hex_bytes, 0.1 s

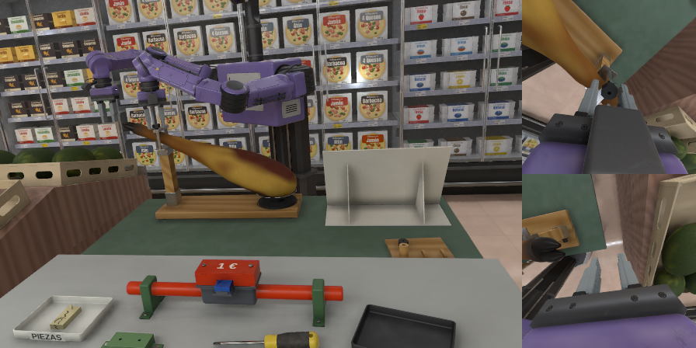R -605 210 1588, 0 100 -1, -98 0 18, 33. L -399 231 1476, 1 100 -1, -94 0 -33, 37. Base. Camera 1383, -3 29 96, 100 9 0

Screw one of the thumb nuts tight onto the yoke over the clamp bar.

800800800800800800A5E8008008008008008008E0800800800
